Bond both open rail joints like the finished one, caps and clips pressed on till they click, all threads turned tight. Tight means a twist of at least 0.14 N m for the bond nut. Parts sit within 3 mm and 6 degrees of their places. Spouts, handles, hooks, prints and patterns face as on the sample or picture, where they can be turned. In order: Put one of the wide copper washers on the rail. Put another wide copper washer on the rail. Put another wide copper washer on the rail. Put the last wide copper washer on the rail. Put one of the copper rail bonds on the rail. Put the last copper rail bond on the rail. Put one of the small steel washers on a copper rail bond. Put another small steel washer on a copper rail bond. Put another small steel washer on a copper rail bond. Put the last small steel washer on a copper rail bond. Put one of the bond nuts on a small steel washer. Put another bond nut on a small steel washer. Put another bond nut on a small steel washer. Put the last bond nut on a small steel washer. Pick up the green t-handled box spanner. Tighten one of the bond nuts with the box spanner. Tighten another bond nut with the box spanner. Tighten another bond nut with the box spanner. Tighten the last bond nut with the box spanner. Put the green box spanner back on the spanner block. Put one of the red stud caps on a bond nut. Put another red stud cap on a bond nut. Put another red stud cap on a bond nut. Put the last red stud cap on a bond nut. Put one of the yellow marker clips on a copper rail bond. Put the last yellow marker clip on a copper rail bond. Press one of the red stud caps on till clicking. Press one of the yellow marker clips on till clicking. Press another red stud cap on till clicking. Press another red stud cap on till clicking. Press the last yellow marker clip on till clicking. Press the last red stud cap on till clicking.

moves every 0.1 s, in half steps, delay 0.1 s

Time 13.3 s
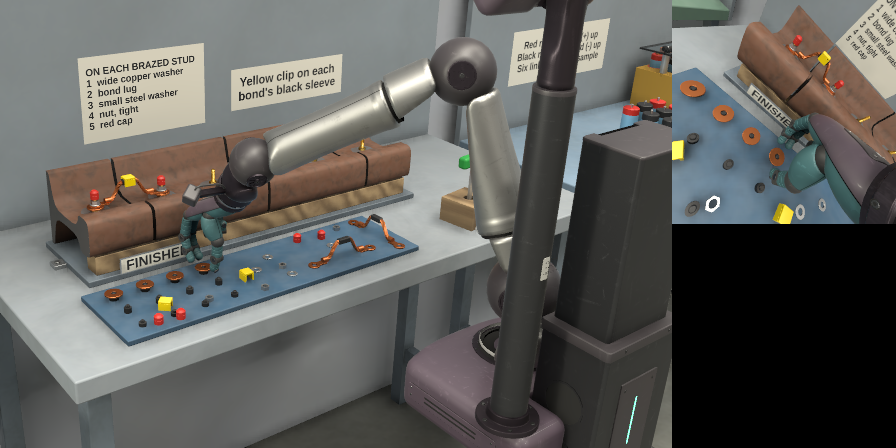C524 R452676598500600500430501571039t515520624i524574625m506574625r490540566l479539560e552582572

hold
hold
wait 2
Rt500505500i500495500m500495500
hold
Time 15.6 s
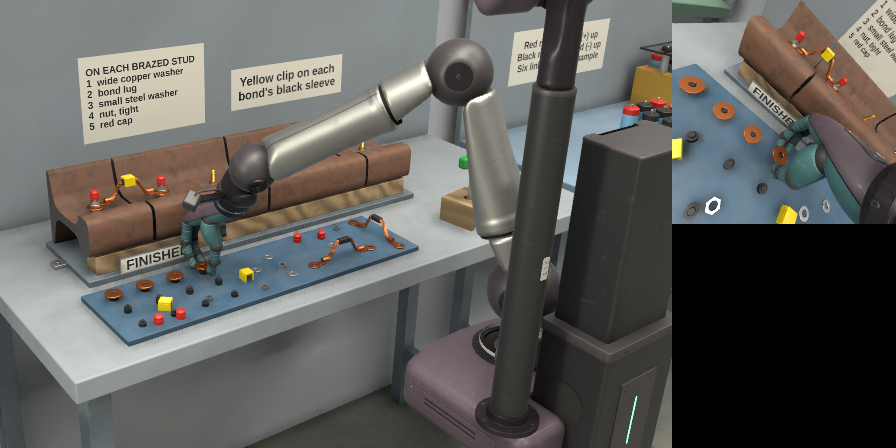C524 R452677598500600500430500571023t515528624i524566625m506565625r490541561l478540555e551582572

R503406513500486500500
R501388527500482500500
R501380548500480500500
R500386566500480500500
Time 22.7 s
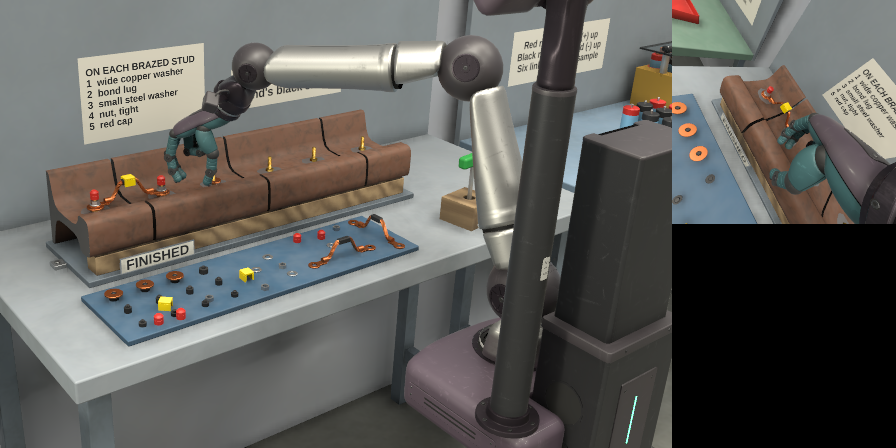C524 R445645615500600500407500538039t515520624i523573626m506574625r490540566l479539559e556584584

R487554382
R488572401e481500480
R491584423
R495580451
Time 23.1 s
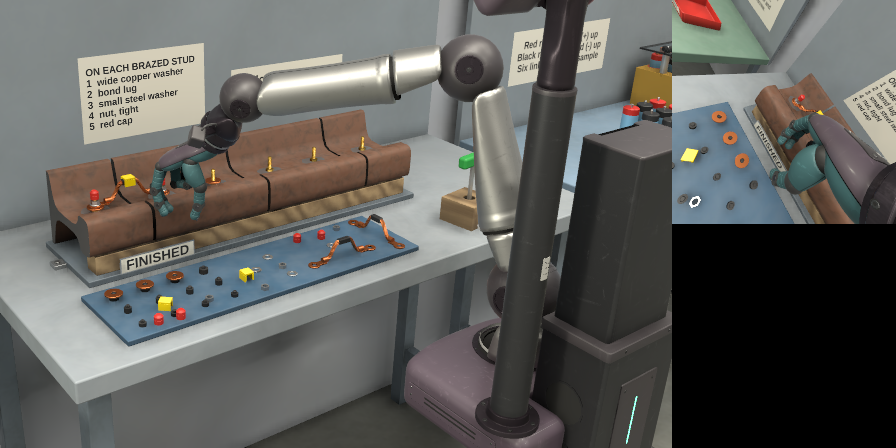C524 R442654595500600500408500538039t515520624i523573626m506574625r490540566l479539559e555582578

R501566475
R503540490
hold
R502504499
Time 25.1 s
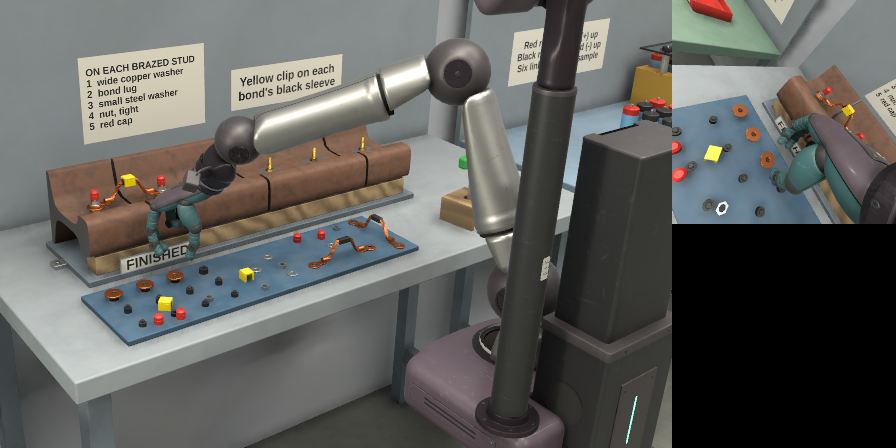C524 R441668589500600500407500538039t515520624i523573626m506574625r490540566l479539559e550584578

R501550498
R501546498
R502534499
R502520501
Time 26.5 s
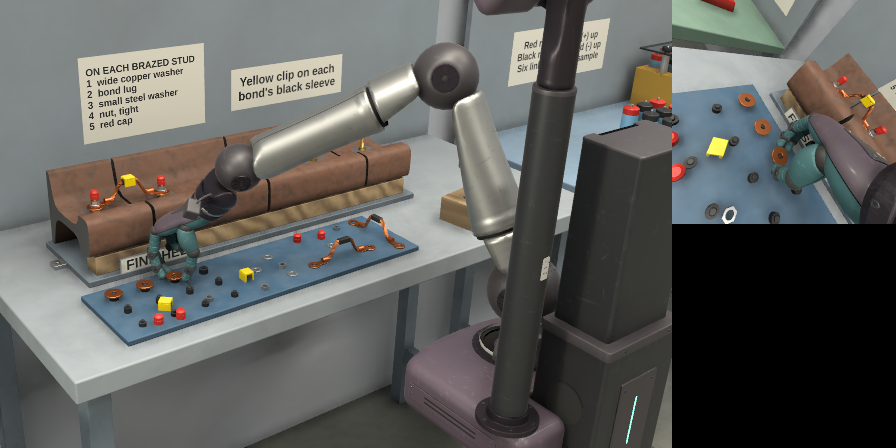C524 R440678589499600500407499538026t515526624i524567626m506568626r490540566l479539559e546585577

Rt501506499i500498499m500499499r500500497
Ri500497500l500500497
Rt501504500r500500497
Rl500501498
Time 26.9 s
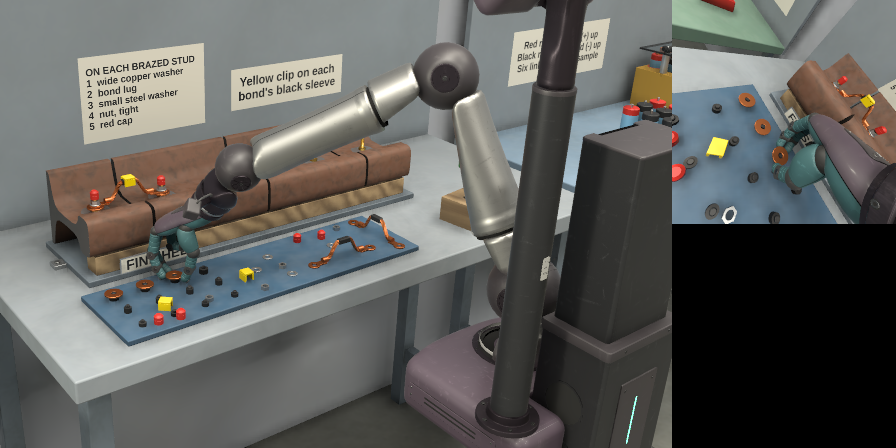C524 R441678589499600500407499538024t515528624i524567625m506567625r490540564l479539557e546585577

Rr500501498
Rt500504499
hold
R502490499
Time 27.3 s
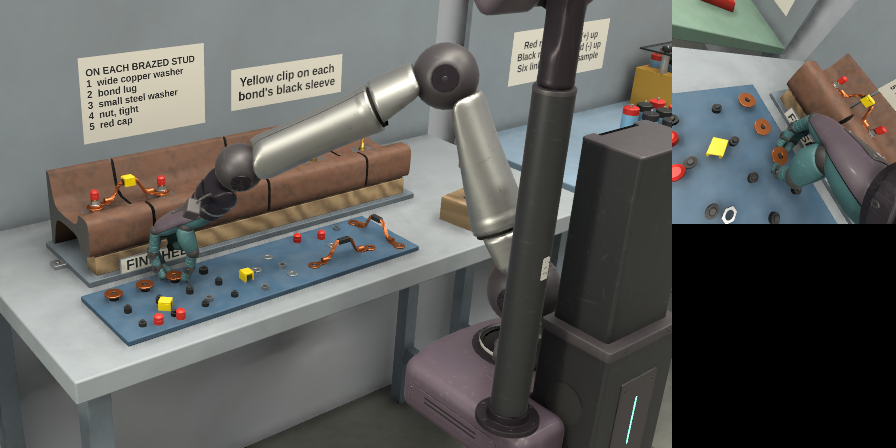C524 R440678589499600500407499538024t515528625i524567626m506567625r491541561l479540555e546585577

R504478499
R505454504
R507432510
R513410527
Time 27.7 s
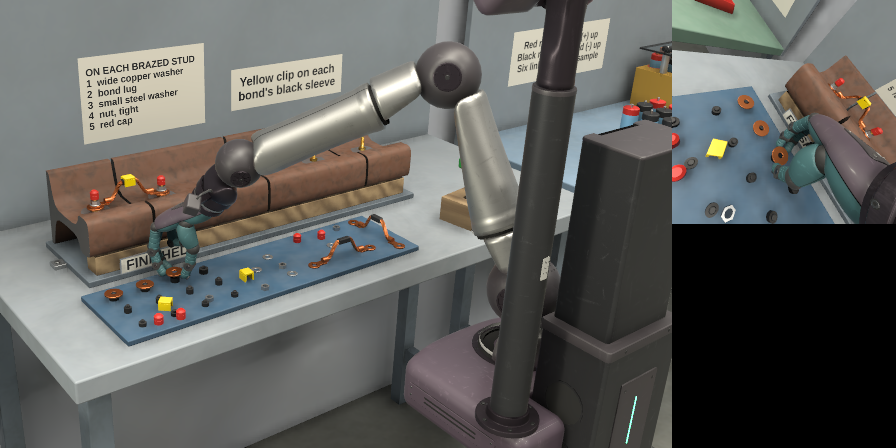C524 R441675589499600500407499538024t515528624i524567626m506567625r491541561l479540555e548585577

R522398546
R531398567
R539406584
R544420595
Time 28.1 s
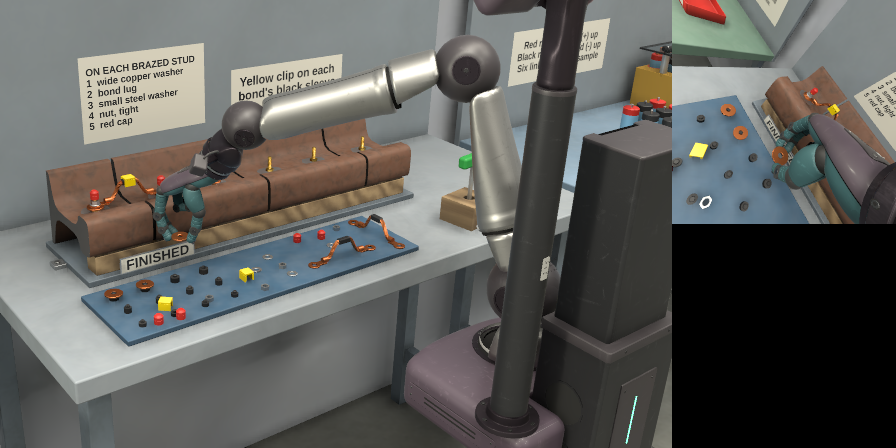C524 R443660596499600500408499538024t515528624i524567626m506567625r491541561l479540555e555582578

R546432604
R548440609
R551450614
R552458616e527508537
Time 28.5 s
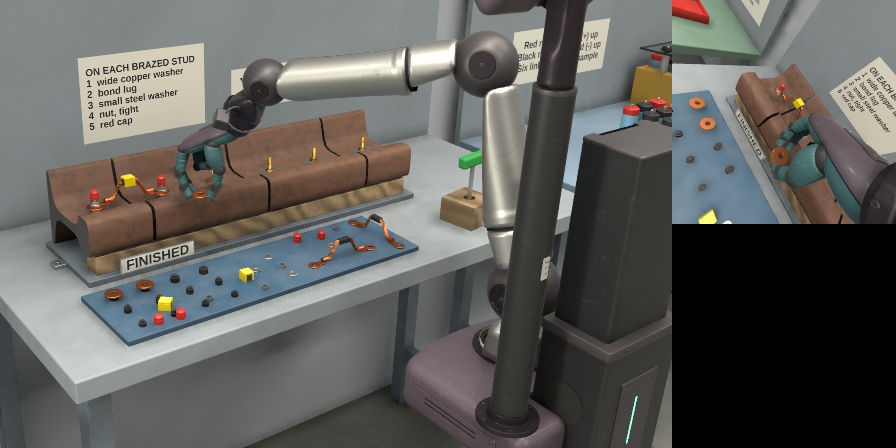C524 R450648613499600500407499538024t515528624i524567626m506567625r491541561l479540555e562581581

R554466619
R553472621
R553478621
R553486621
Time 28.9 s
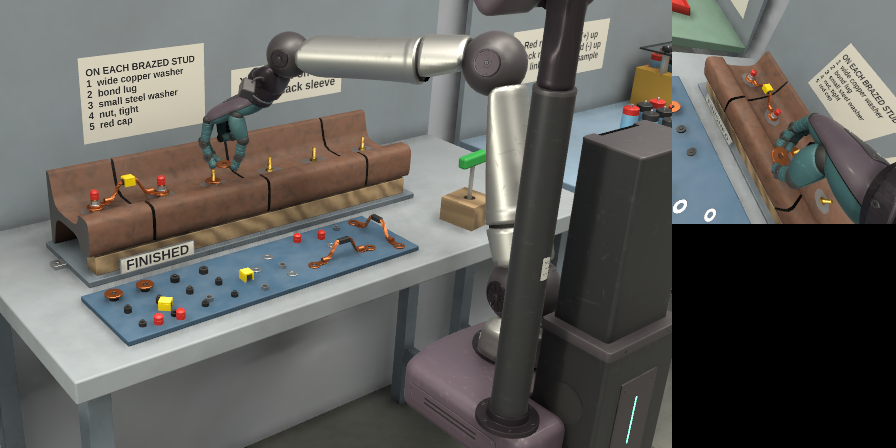C524 R459641632499600500407499538024t515528624i524567626m506567625r491541561l479540555e566582587

R555492621
R555500621
R553508621
R549522613
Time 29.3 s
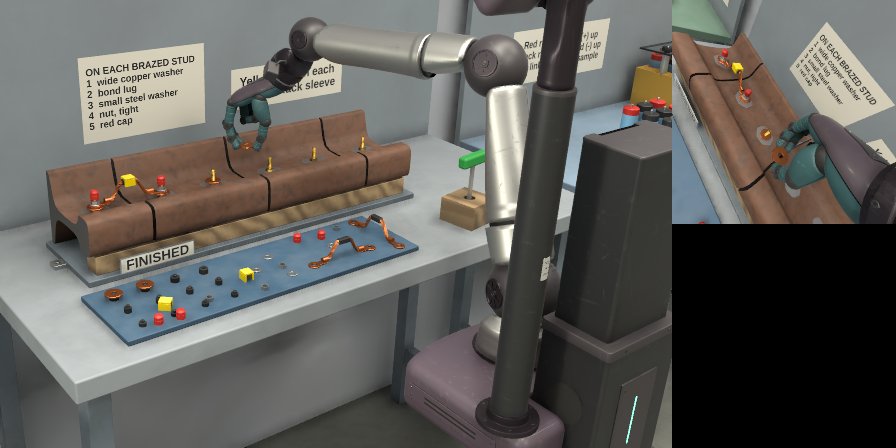C524 R467640652499600500407499538024t515528624i524567626m506567625r491541561l479540555e568586595

R545536600
R532546569t502504499i499497499
R518546538
R508532515
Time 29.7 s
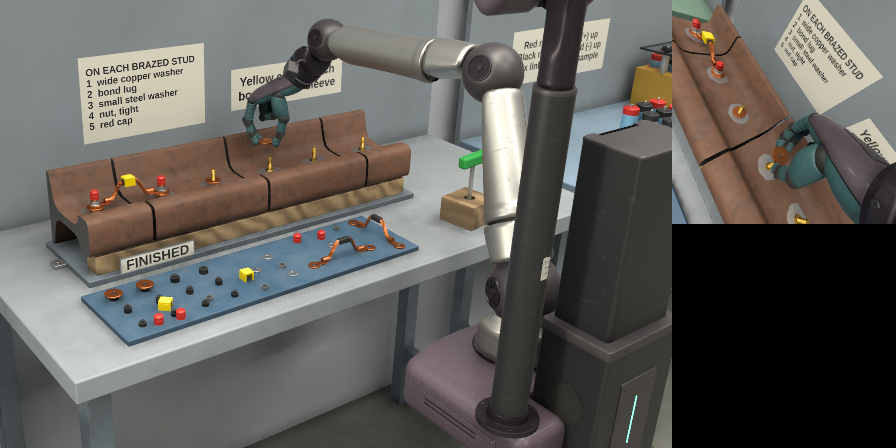C524 R475645670499600500407499538024t515528624i524567626m506567625r491541561l479540555e569591605

hold
hold
hold
hold
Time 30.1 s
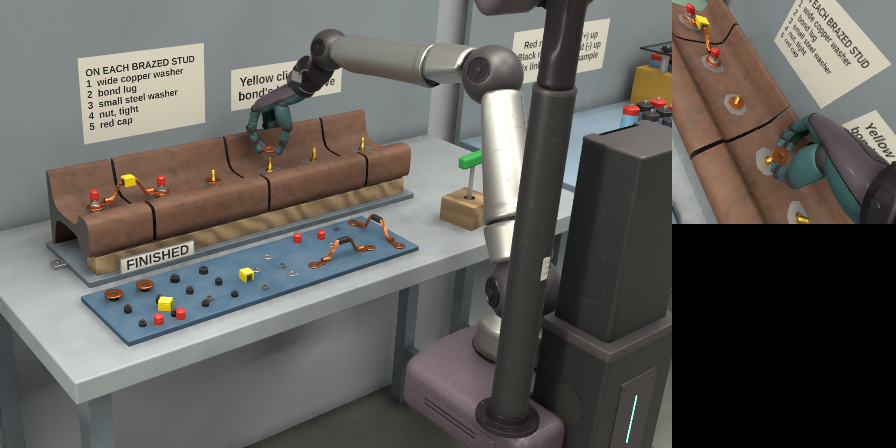C524 R476649672499600500407499538024t516528624i524567626m506567625r491541561l479540555e569592606

Rt499504499
hold
R501498496r499501499l500500499
hold
Rt501505499
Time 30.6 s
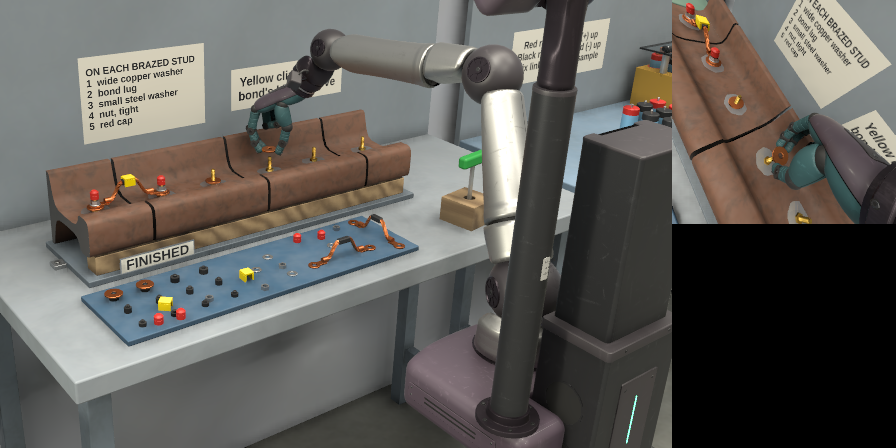C524 R476649672499600500407499538024t515528624i524567625m506567625r490541561l479540555e569592606

hold
hold
hold
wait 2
R503508497
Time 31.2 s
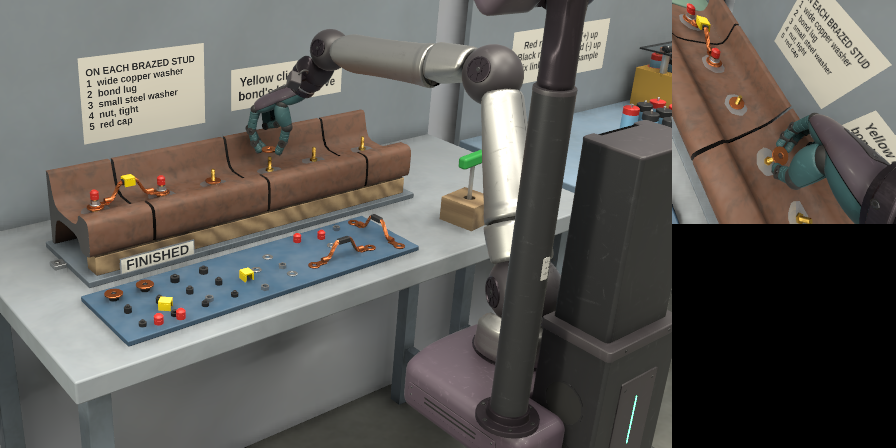C524 R475649672499600500407499538024t515528624i524567625m506567625r490542560l478540554e569592606

R503518497499502498500
R505524497
R502526499
R502526499
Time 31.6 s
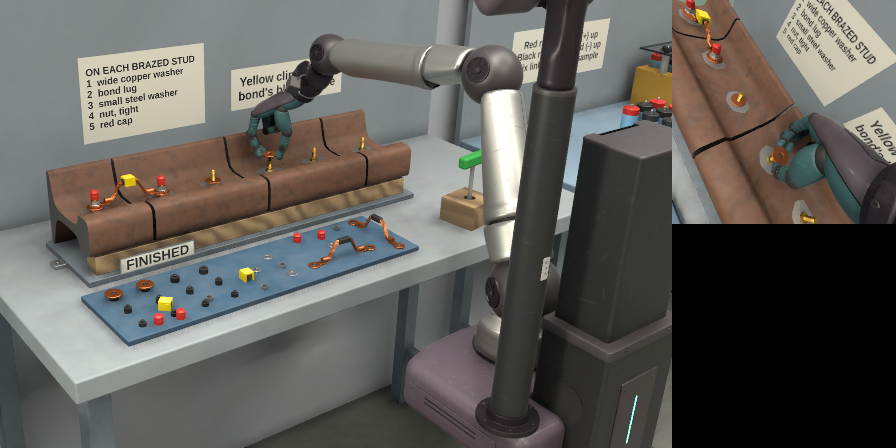C524 R476652671500600500408500539024t515528624i524567625m506567625r490542560l478540554e569592606

R502526499
R502524499
R502520499
hold
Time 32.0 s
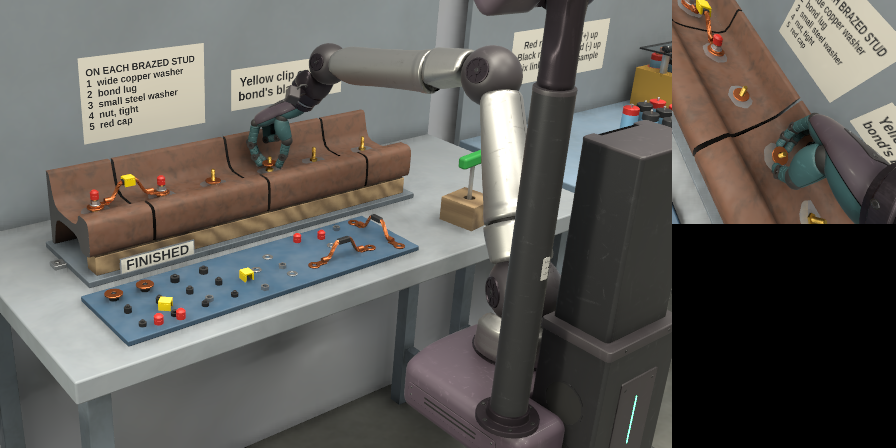C524 R476657671501600500408501539024t515528624i524567625m506567625r490542560l478540554e569592607

hold
hold
hold
Rt500502500i500498500
Rt500499500i500499500m500499500
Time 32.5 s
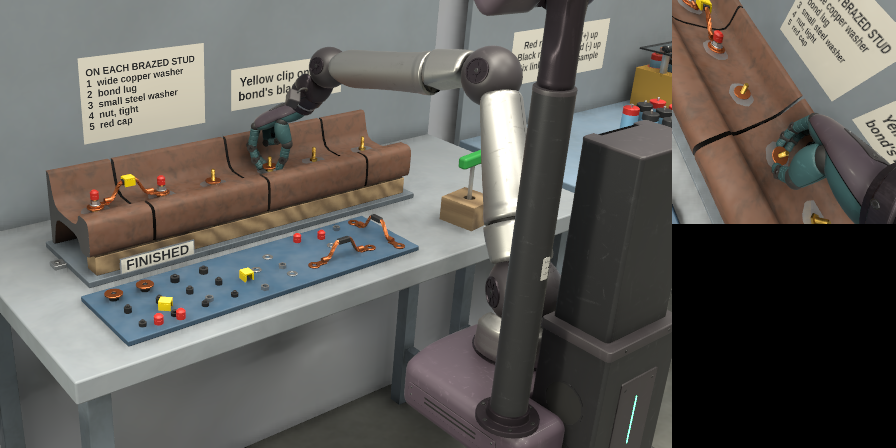C524 R476658671500600500408501539024t515528624i524567626m506567625r490542560l478540554e569593607

Rt500498500i500502500m500502500
Rt500496500i500504500m500505500
Rt500493500i500507500m500508500r500500501l500500501
Rm500505500r500500502l500500502
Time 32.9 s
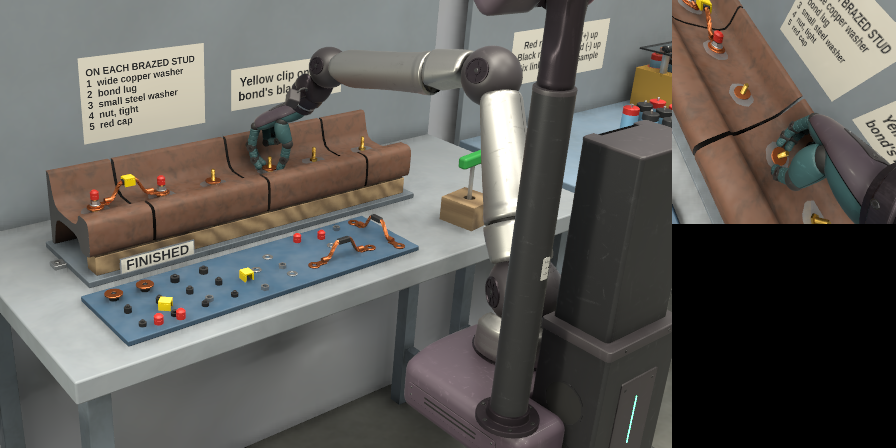C524 R476658671500600500408501539030t515525624i524570626m506570625r490542560l478540554e569593607

hold
Rr500500502l500500502
Rr500500502
Ri500499500r500500502l501500502
Rr500500502
hold
Rr500499501l500499501
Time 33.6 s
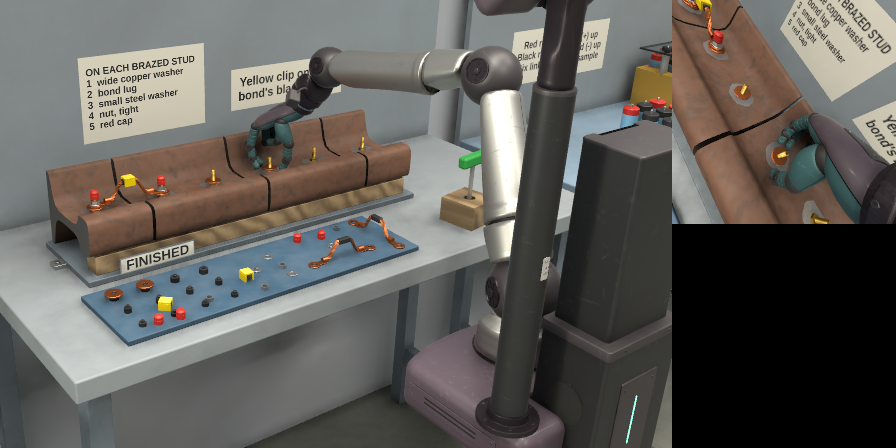C524 R476658671500600500408501539039t515520624i524573626m506574625r490542565l479540558e569593607

hold
R502496499r500499501
R502480499
R501460496
R492442483
R483438464
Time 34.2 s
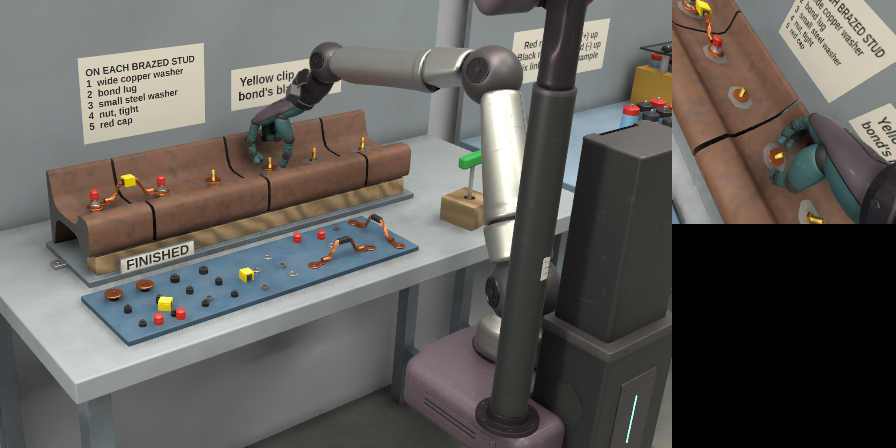C524 R476654671500600500408501539039t515520624i524573626m506574625r490540566l478539559e569592606

R467444433
R454458406e491474458
R444472387e487474451
R440482381e485476450
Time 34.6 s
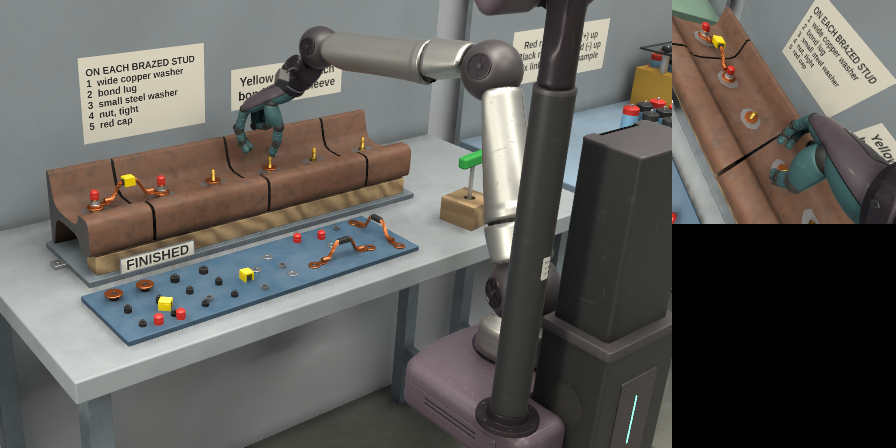C524 R470646660500600500408501539039t515520624i524573626m506574625r490540566l478539559e568589601

R441488377
R439492377
R439496377
R439502377
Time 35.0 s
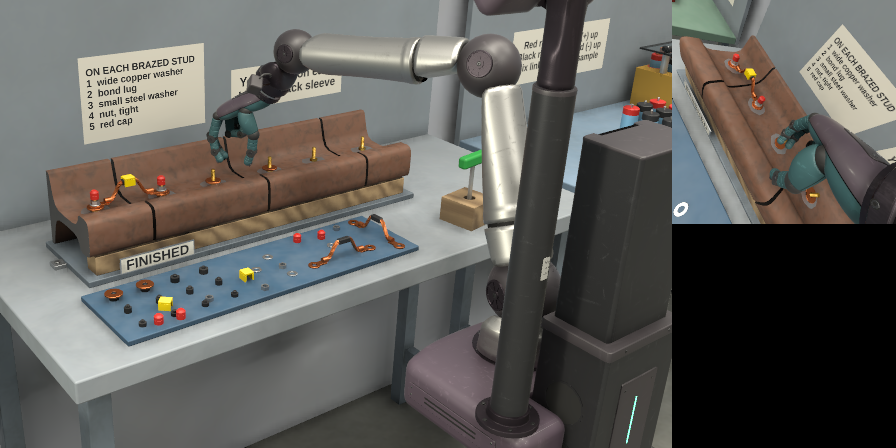C524 R459644640501600500408501539039t515520624i524573626m506574625r490540566l478539559e565585592

R441506377
R441508377
R441512377
R441516377
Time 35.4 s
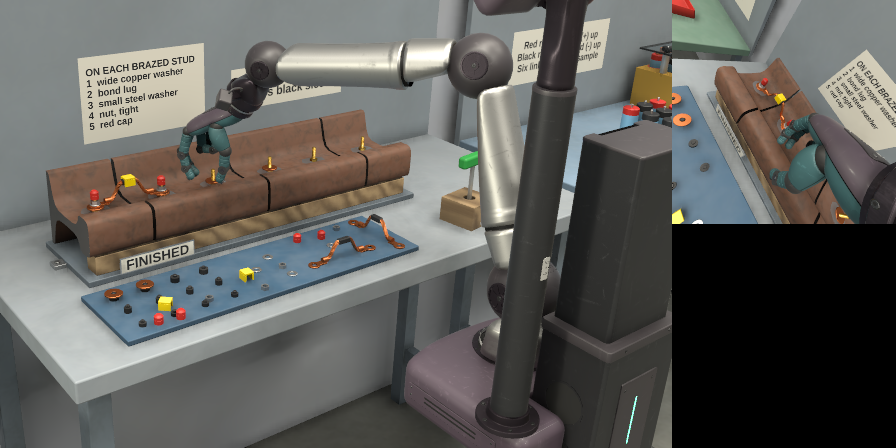C524 R449645619501600500408501539039t515520624i524573626m506574625r490540566l478539559e560583585

R440522379
R442528380
R444538382
R446546387
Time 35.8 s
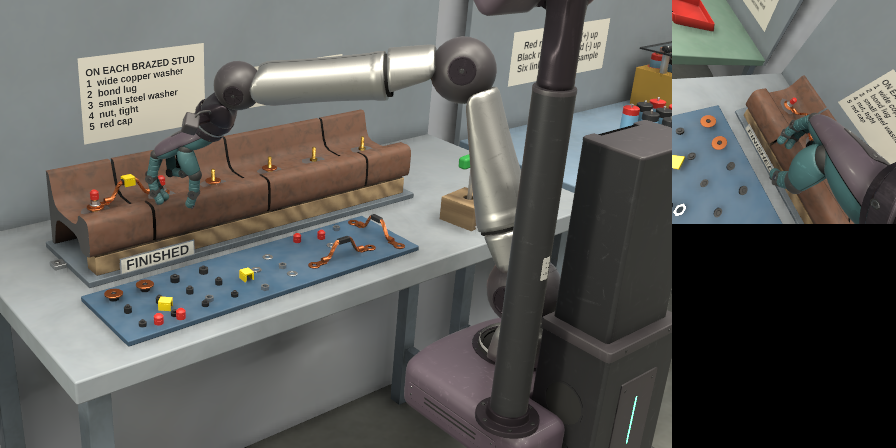C524 R439649599501600500408501539039t515520624i524573626m506574625r490540566l478539559e553584580

R451562399
R461574416
R476574445
R490562470e471514498
